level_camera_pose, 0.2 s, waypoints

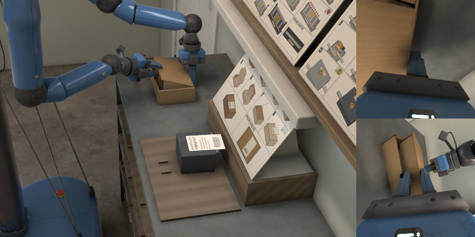R -51 1025 1732, 68 42 60, 45 -88 10, 28. L 88 1088 1769, 4 98 -17, 98 0 22, 0. Base. Camera 1124, 2 59 81, 100 -3 0
R487756683568542560545412510028 L522772692504598483598500522000 B500500500

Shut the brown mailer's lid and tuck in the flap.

R487757683568542560546412510026 L522772692504598483597500523000
